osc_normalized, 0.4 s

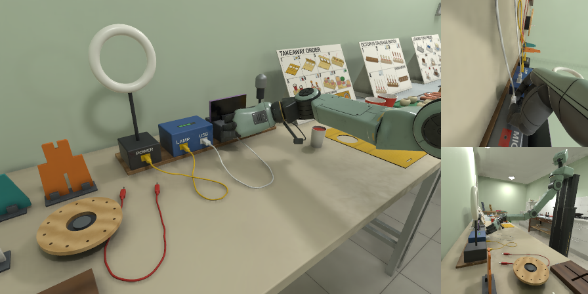R 842 37 42, 87 6 -50, -2 100 8, 1, tips 23 41 129, 24 69 131, 8 53 81, -13 50 72. Camera 228 492 378, 74 -50 -45, -57 -82 -1

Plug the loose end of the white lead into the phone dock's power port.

[-0.050, -0.002, -0.005, 0.000, 0.000, 0.000, 1.00, 0.000, 0.000, 0.000, 0.000, 0.000, 0.000, 0.000, 0.000, 0.000, 0.000, 0.000, 0.000]
